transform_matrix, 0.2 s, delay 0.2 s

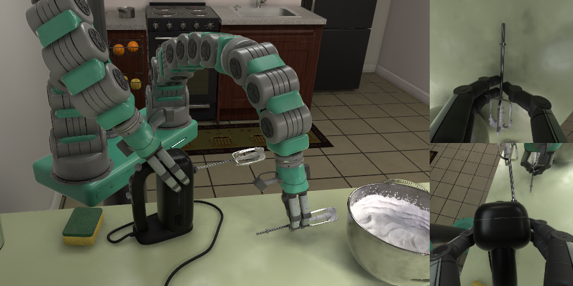R 477 -328 149, 29 46 -84, 85 -53 0, 72, tips 0 -45 145, 12 44 147, -12 45 146. L 722 -198 35, 22 0 -98, -67 73 -15, 1, tips 0 9 144, 12 -9 146, -12 -8 146. Camera 925 -913 612, -45 76 -47, 85 52 3
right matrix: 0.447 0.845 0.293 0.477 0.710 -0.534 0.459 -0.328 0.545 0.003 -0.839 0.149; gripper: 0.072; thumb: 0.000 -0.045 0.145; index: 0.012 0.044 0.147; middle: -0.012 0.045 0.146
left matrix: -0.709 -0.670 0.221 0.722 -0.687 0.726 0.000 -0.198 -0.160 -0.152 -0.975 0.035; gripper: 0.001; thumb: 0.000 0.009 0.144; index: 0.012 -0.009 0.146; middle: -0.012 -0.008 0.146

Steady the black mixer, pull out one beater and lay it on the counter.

right matrix: 0.447 0.845 0.293 0.477 0.709 -0.534 0.459 -0.328 0.545 0.003 -0.838 0.149; gripper: 0.057; thumb: 0.000 -0.015 0.140; index: 0.012 0.021 0.144; middle: -0.012 0.021 0.143
left matrix: -0.709 -0.669 0.223 0.722 -0.687 0.726 -0.003 -0.198 -0.160 -0.155 -0.975 0.021; gripper: 0.000; thumb: 0.000 -0.005 0.137; index: 0.012 0.003 0.141; middle: -0.012 0.003 0.141
